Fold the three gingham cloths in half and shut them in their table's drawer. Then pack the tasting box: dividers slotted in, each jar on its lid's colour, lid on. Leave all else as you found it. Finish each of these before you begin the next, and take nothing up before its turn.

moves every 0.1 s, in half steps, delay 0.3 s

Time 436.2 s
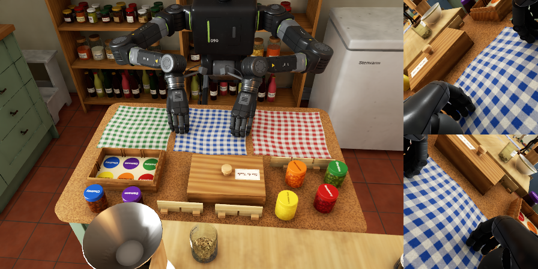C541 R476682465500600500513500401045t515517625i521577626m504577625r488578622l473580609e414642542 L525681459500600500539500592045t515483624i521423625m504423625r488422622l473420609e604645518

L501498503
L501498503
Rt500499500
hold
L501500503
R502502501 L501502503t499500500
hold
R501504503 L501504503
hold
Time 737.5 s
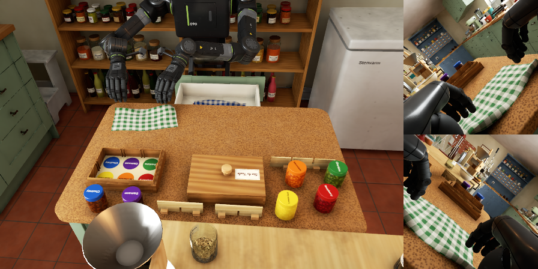C541 R415674502504591459509459409039t515520624i521574625m504574625r487576622l472577609e381667611 L455674498482591462540542582040t515481624i521426625m504425625r488425622l472423609e544660568

R501502484511504502500 L502504489t500496500i500502500m500501500
R501502484511504502500 L503504488t500500501i500501500
R501504487511502502500 L503504488t500501500
R502504489509502501500r500499499 L503504488498498499500m500501500
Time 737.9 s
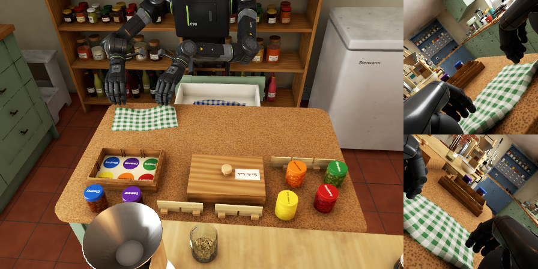C541 R415674498502594466507466406039t515520624i521574625m504574625r487576622l472577609e384665606 L455675495482591462539542582039t515480624i521426625m504426625r488425622l472423609e543660568

R501508491509502501500 L503504488
R503510492509504501500 L503506488500498500500
R501514491509502501500 L502506485
R501516494509502501500l500499500 L502506485500498500500t500499500
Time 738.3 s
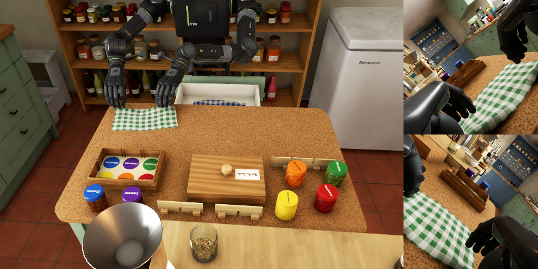C541 R415676495501596473505473404039t515520624i521574625m504574625r487575622l472577609e387663601 L455676493482591462539542582038t515480624i521427625m504426625r488426622l472424609e542660568

R502514497507502500500 L503504488
R501508498504502500500 L501502494
R500502500 L502500497
R502500501
